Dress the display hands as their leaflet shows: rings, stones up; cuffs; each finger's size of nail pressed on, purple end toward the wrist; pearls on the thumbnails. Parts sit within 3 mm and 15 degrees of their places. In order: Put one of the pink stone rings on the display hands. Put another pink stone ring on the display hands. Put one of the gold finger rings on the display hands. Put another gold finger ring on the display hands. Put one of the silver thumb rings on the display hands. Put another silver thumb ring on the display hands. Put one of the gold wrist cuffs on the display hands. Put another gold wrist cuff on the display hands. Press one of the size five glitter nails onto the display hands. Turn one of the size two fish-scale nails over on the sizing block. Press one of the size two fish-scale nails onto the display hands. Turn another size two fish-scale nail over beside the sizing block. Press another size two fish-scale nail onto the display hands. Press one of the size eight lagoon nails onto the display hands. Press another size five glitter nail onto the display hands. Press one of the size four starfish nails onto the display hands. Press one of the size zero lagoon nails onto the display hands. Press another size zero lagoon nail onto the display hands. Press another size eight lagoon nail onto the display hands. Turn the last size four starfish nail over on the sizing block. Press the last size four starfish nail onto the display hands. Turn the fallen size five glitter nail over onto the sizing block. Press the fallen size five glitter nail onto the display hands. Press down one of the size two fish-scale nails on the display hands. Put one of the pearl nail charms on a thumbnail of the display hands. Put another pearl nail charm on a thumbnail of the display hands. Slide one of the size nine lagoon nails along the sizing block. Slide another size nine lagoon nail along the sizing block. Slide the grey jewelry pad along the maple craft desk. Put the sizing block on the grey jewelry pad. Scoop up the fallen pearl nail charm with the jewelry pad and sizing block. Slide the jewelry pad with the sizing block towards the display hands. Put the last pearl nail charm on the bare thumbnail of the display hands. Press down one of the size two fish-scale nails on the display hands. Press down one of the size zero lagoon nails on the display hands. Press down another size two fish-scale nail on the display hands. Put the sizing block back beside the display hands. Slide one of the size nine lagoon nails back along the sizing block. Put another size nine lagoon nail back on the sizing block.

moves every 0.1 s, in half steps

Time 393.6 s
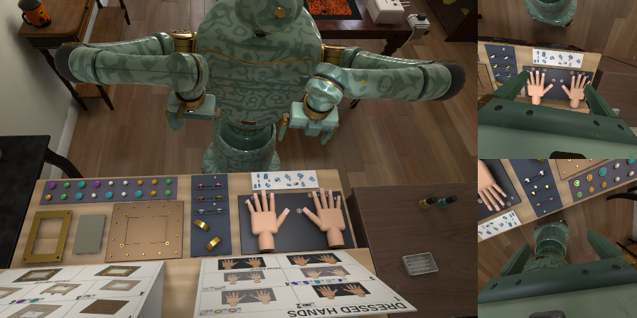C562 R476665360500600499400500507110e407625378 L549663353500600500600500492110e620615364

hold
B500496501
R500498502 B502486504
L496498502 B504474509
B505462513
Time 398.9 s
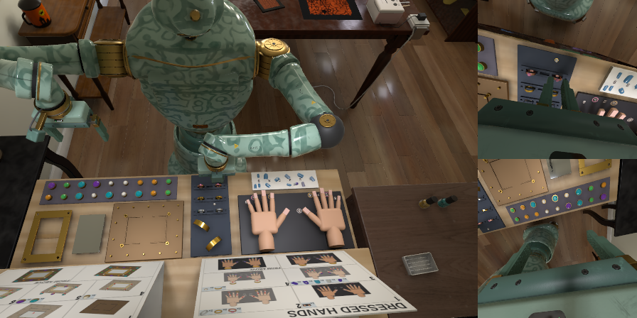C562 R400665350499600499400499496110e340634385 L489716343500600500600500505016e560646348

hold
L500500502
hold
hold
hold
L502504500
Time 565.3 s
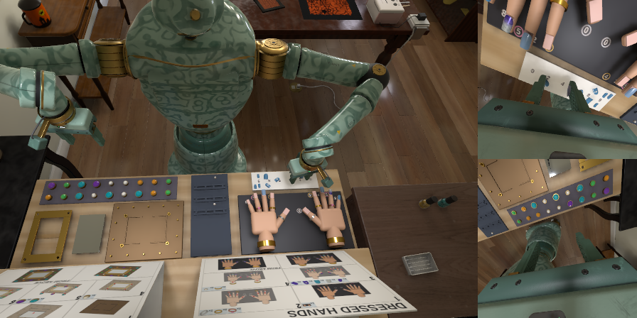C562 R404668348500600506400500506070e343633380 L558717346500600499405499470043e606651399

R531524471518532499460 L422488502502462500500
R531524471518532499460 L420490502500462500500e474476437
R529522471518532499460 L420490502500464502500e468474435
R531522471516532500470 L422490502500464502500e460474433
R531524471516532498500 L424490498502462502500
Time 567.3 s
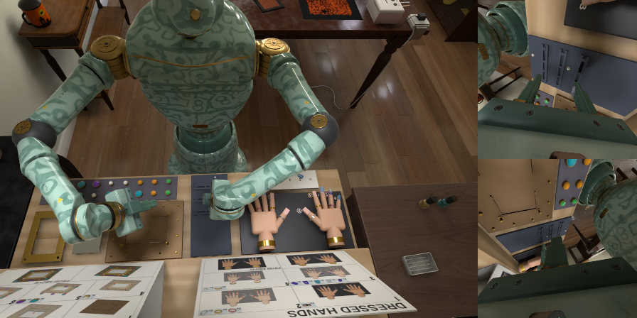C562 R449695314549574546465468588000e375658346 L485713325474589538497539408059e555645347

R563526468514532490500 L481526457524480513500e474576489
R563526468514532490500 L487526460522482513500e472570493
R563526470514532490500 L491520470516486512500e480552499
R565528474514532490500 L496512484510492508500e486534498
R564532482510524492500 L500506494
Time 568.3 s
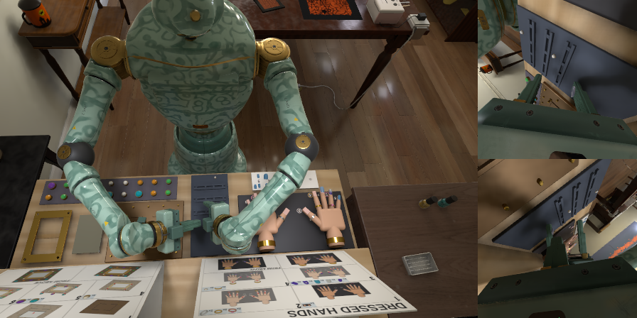C562 R480711306572559536493454589000e393676342 L481719316458577549506556417059e548662345

hold
R502500502
hold
hold
hold
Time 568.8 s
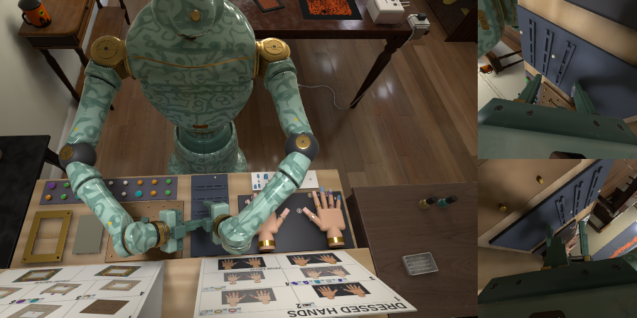C562 R481712306572560536494454589000e393677342 L481719316458577549506556417059e548662345

hold
hold
hold
hold
R500498502
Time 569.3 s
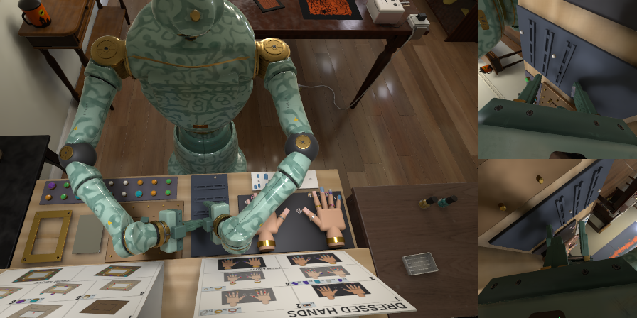C562 R481712306572560536494454589000e393677342 L481719316458577549506556417059e548662345

hold
hold
hold
R508502504498500500500 L500502500
R514506508496498498500 Le500512502
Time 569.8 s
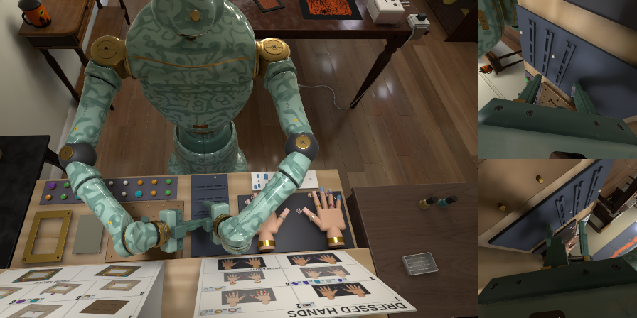C562 R481712307572560535494455589000e393677342 L481719316458577549506556417059e548662345

R514510508 L500502502
R510510508
R506510506
R504508504
hold
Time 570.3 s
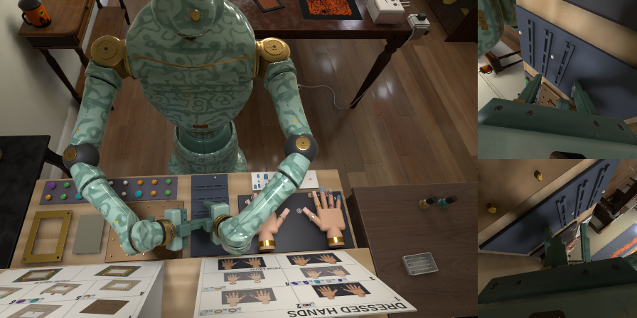C562 R484715308572559535492456589000e395679343 L481720316458577549506556417059e548663345

hold
R500498502
hold
hold
hold
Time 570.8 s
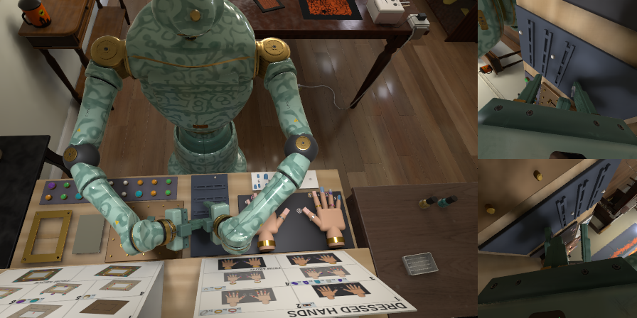C562 R484715308572559535492456589000e395679343 L481720316458577549506556417059e548663345

hold
R500500502
R500502502
R500504502
hold
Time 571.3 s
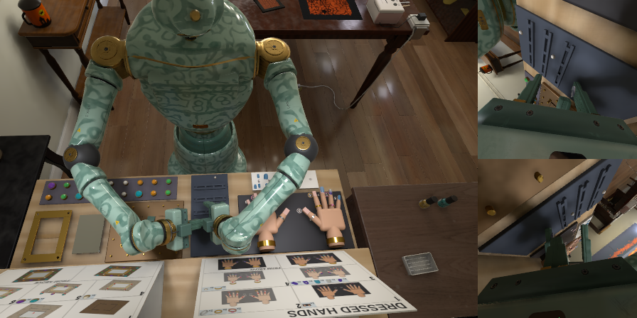C562 R484716308572559535492456589000e395679343 L481720316458577549506556417059e548663345

R502502502
R502502504
R502502504
hold
R502502502
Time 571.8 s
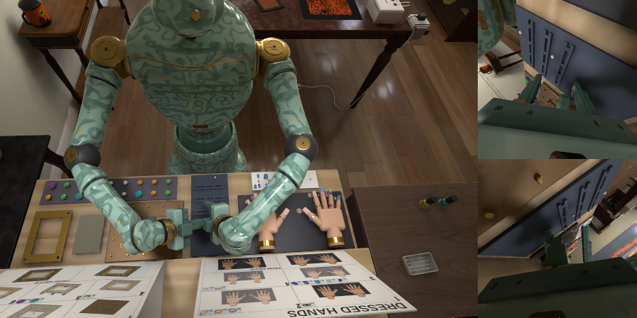C562 R485716309572559535492456589000e395679343 L481720316458577549506556417059e548663345

hold
R500500504
R500500504
hold
hold
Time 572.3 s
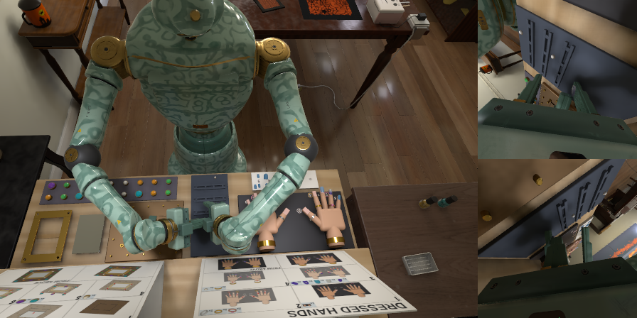C562 R485717309572559535492456589000e395680343 L481720316458577549506556417059e548663345

hold
hold
hold
hold
hold
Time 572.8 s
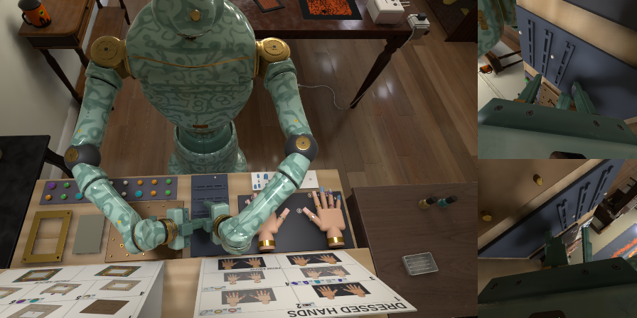C562 R485717309572559535492456589000e395680343 L481720316458577549506556417059e548663345

hold
hold
hold
hold
hold
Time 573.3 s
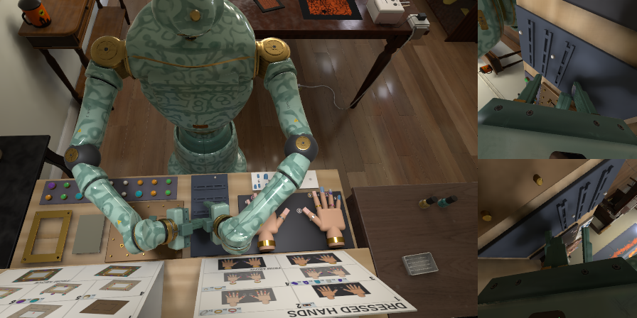C562 R485717309572559535492456589000e395680343 L481720316458577549506556417059e548663345

hold
hold
hold
hold
hold
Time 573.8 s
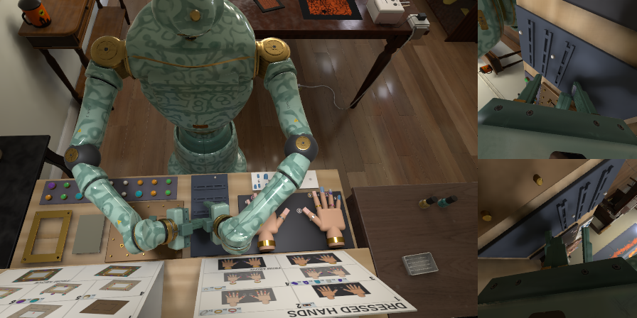C562 R485717309572559535492456589000e395680343 L481720316458577549506556417059e548663345

hold
hold
hold
hold
hold
